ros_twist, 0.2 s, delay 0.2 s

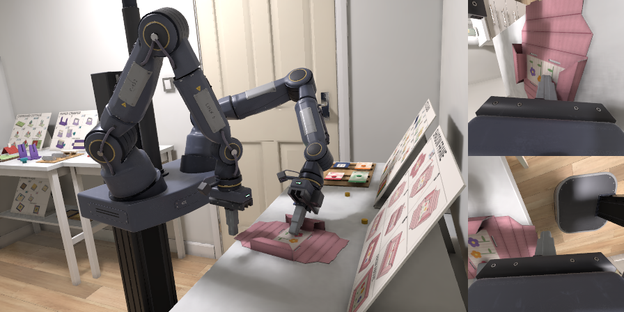R 339 -65 811, -2 0 -100, -100 2 2, 0. L 489 -4 815, -1 -72 -69, 1 69 -72, 0. Base. Camera 899 -747 1216, -60 77 -22, 80 60 -10

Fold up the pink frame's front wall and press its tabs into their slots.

right_twist: {linear: {x: 0.017, y: 0.000, z: 0.000}, angular: {x: 0.00, y: 0.00, z: 0.00}}
right_gripper: {position: 0.000}
left_twist: {linear: {x: 0.000, y: 0.000, z: 0.000}, angular: {x: 0.00, y: 0.00, z: 0.00}}
left_gripper: {position: 0.000}
cmd_vel: {linear: {x: 0.000, y: 0.000}, angular: {z: 0.00}}
